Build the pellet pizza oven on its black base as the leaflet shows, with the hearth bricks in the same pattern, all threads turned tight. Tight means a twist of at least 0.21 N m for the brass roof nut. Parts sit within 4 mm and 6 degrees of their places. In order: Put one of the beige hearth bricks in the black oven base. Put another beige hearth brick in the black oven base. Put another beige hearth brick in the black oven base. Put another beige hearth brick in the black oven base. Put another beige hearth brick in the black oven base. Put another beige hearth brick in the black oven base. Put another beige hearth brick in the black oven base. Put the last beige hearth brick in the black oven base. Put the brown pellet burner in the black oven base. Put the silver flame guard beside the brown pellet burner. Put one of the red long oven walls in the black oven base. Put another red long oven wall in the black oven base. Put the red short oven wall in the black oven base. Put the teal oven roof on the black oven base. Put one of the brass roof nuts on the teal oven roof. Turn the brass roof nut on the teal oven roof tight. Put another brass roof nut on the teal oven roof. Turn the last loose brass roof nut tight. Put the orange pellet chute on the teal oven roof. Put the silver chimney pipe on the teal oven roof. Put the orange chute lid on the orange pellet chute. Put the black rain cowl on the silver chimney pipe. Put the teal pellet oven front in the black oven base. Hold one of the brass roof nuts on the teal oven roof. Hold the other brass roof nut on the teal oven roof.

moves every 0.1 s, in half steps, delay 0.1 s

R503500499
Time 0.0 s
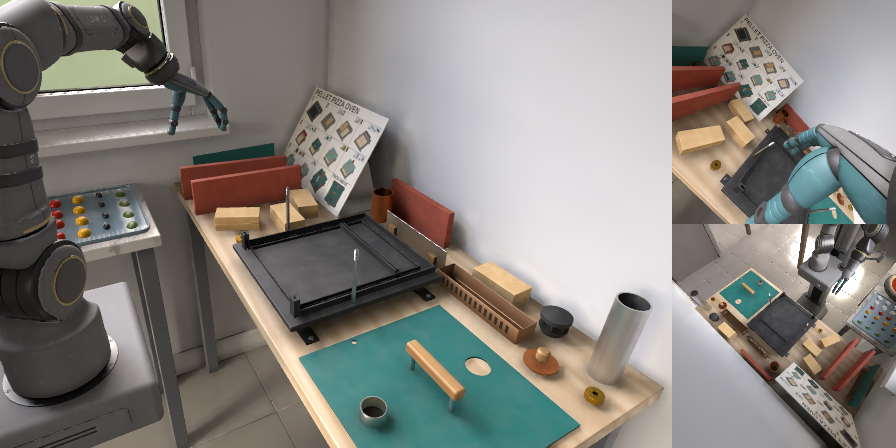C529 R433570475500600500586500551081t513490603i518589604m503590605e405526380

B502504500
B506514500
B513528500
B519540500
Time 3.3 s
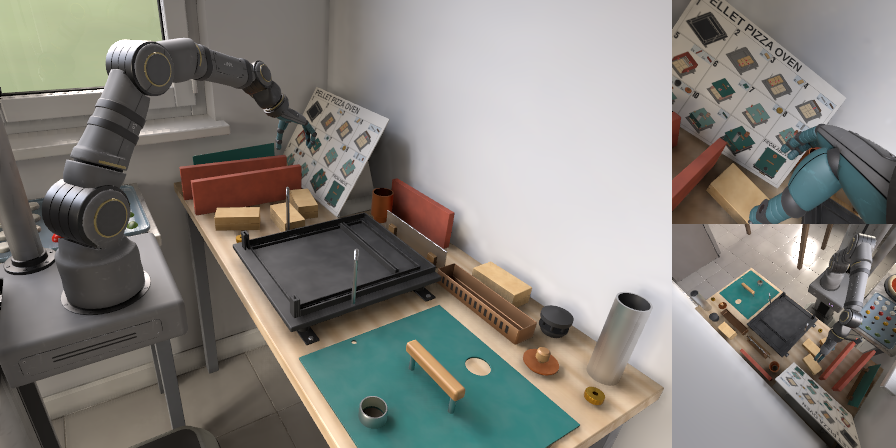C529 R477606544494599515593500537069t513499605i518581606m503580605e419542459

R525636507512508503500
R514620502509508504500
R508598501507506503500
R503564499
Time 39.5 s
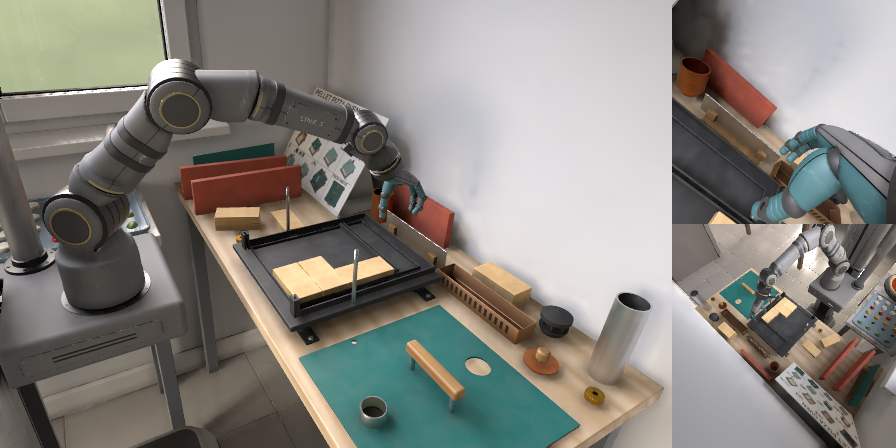C529 R537611467497600504589500545060t513503605i518576606m503575605e446545424

R504538541
R502522525
R501510512498498499500
hold
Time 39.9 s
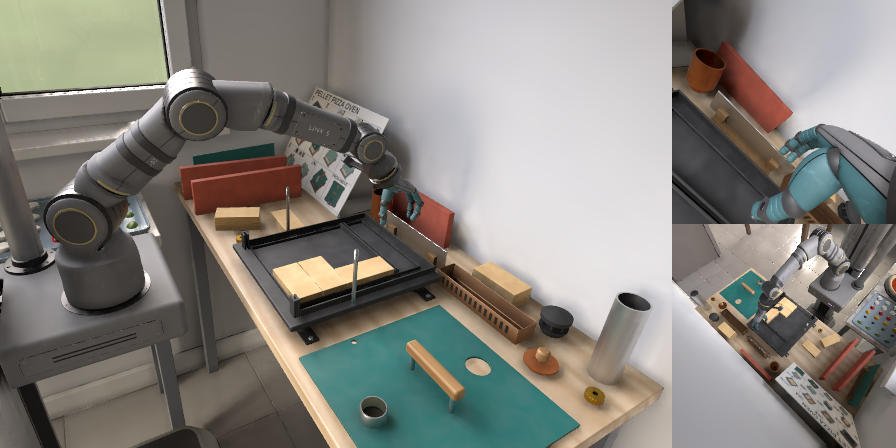C529 R538617474500600501587500549060t513503605i518576606m503575605e448547427

hold
hold
R486488502500498500500m500501500
R471484507500496500500
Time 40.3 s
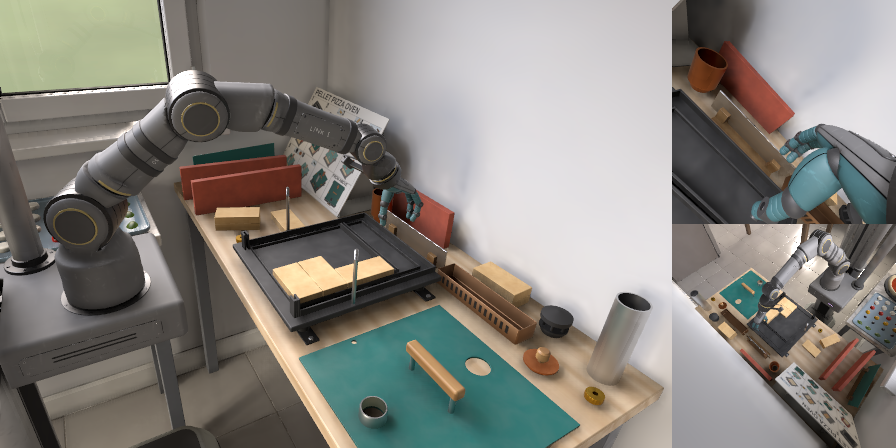C529 R537617474500600500587500550060t513503605i518576606m503575605e448547427

R456494511
R451516511500494500500
R461538509500494500500
R475546506
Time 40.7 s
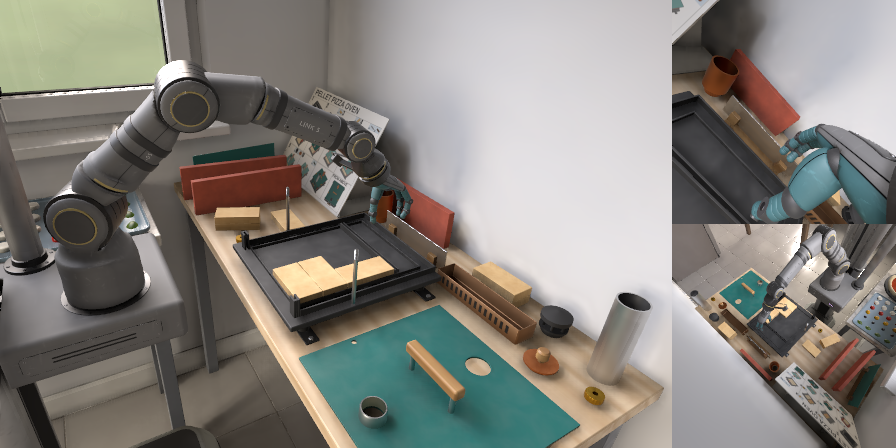C529 R531617476500600500586500552061t513503605i518576606m503576605e445544427

R489536504500496500500
hold
hold
hold
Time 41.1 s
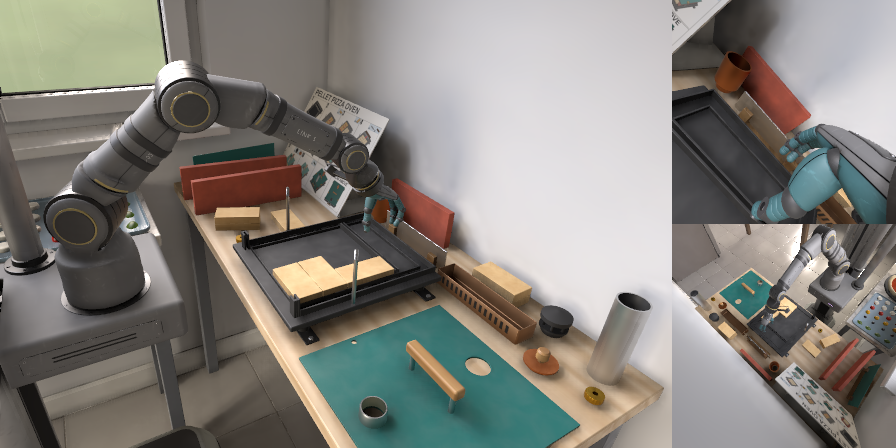C529 R529623476500600500584500554061t513503605i518576606m503576605e445544427

hold
hold
B501497500
B506489500
B513477500
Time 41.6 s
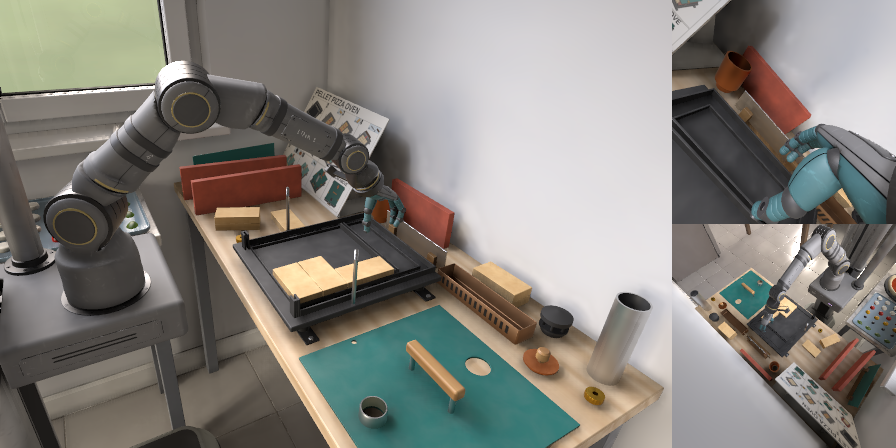C529 R529623476500600500584500554061t513503605i518576606m503576605e445544427

B520465500
B525455501
B528449501
B530445500
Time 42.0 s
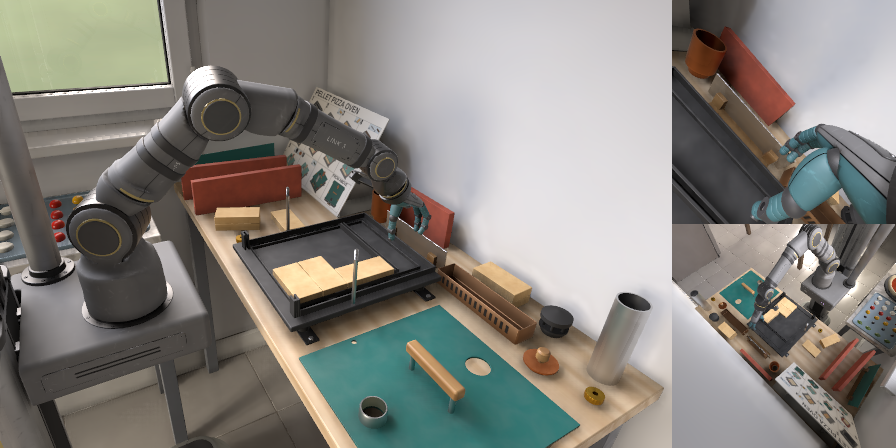C529 R545623467500600500584500554061t513503605i518576606m503576605e458544419

B531444500
B530446501
B527451501
B523459500
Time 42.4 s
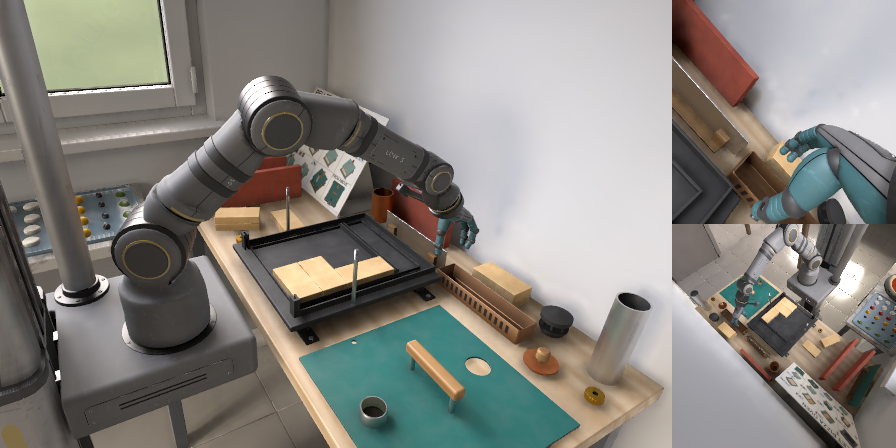C529 R570623453500600500584500554061t513503605i518576606m503576605e485544403

B517469500
R497498501 B510481500
hold
hold
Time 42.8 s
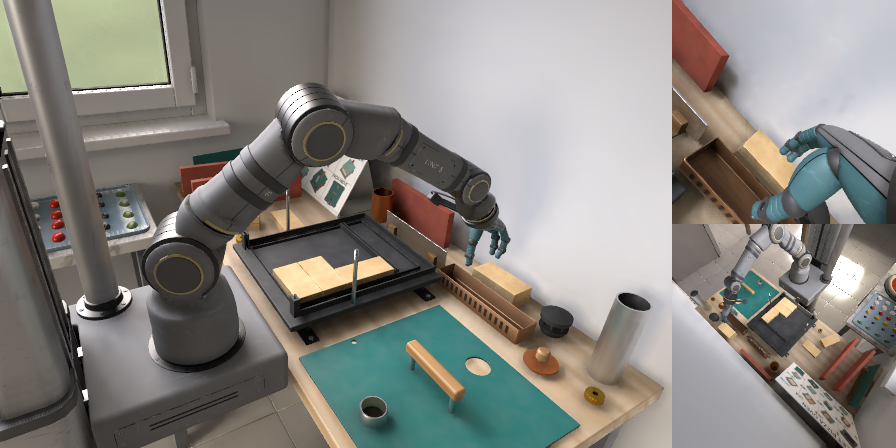C529 R579623447500600500584500554061t513503605i518576606m503576605e494544398

hold
hold
hold
R519490506
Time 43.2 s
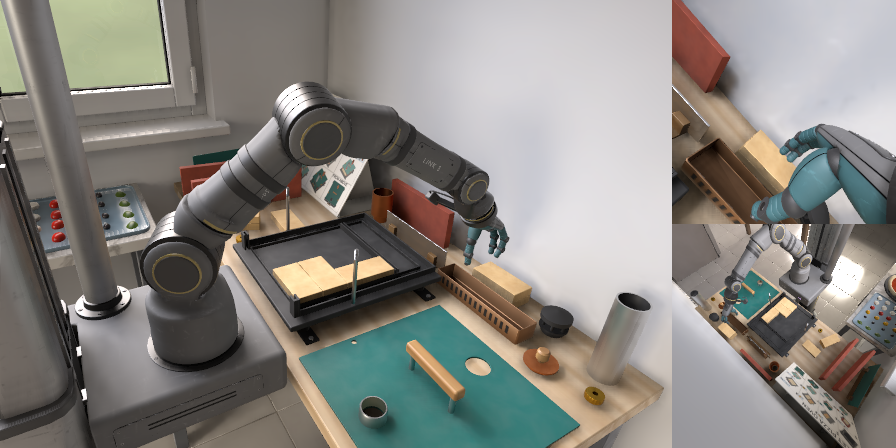C529 R578623447500600500584500554061t513503605i518576606m503576605e494544398

R537484515
R565488527
R579502533
R577528533
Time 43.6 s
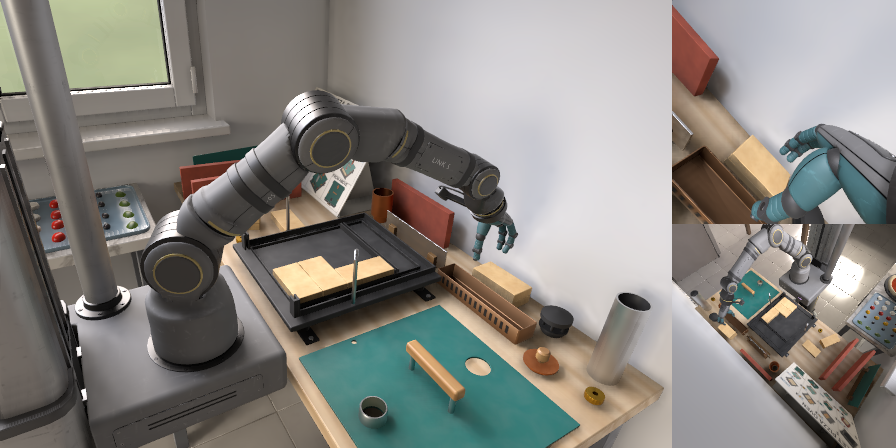C529 R584621450500600500584500554061t513503605i518576606m503576605e497547399

R562554523
R539564515
R521564507
R509544504501502498500
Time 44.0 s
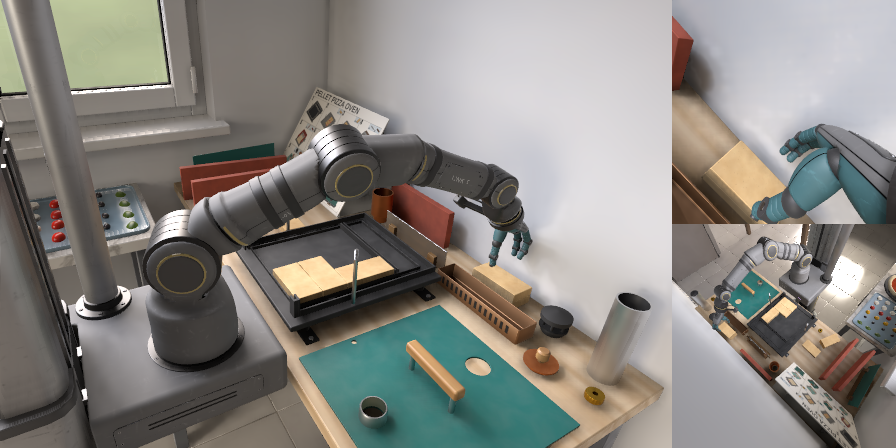C529 R594630454500600500584500554061t513503605i518576606m503576605e506561405

hold
hold
R500502500500500500500
hold
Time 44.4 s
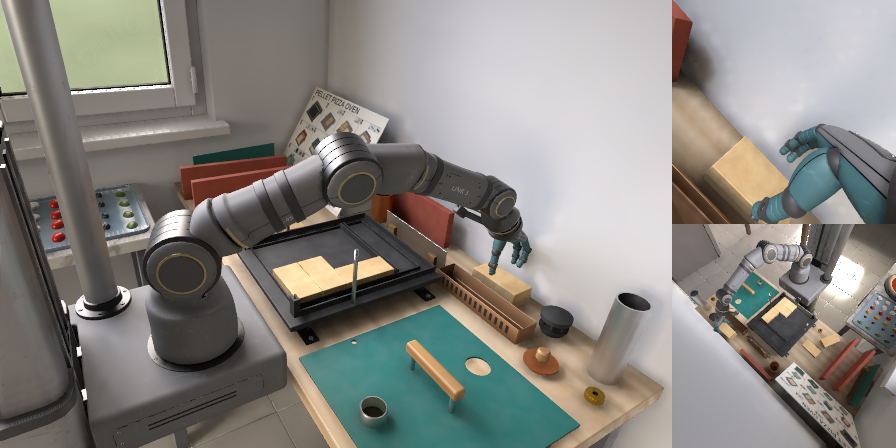C529 R594633454500600500585500553060t513503605i518576606m503576605e506562405

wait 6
R502512501
R502524501
R502534501m500501499
R500536500
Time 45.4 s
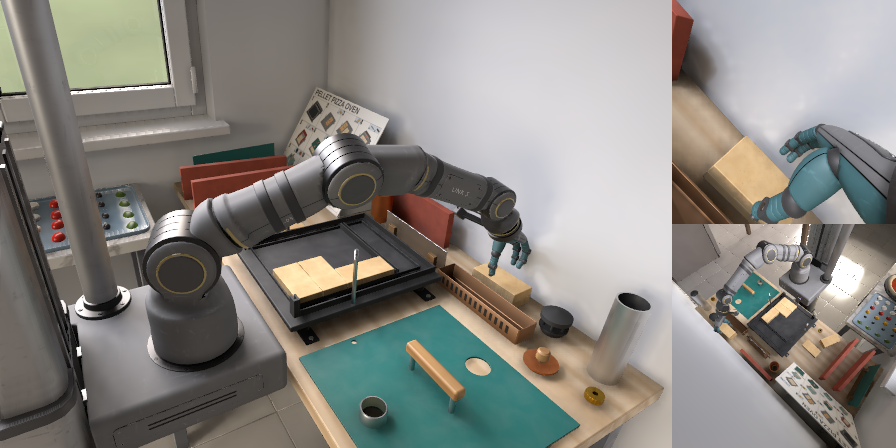C529 R594635455500600500585500553060t513503605i518576606m503575606e507564405

R500534500499502502500m500502499
R502528501t499502500i500498500m500498500
R502520501t499504500i500496500m500495501
hold
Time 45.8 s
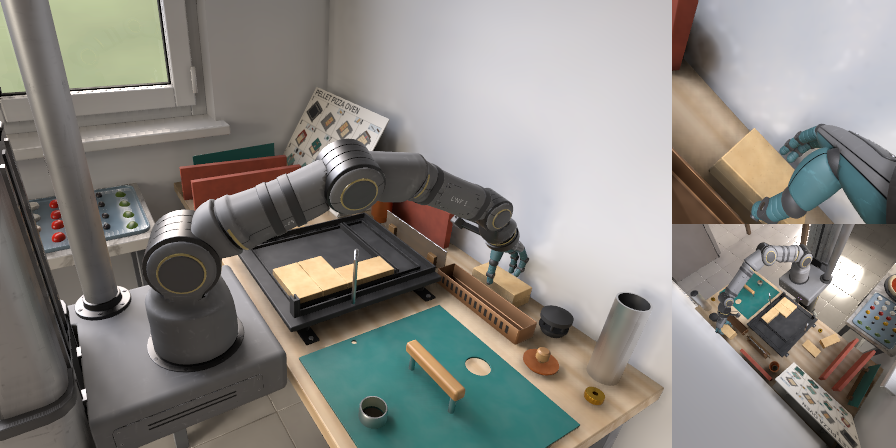C529 R594640454500600500585500553058t513503605i518575606m503574605e508566406

Rt500503500i500496500m500495500
Rt500499500i500496500m500501500
Ri500501500m500499500
Rt501509500i500496500m500497499
Rt501519499i499490499m500493499
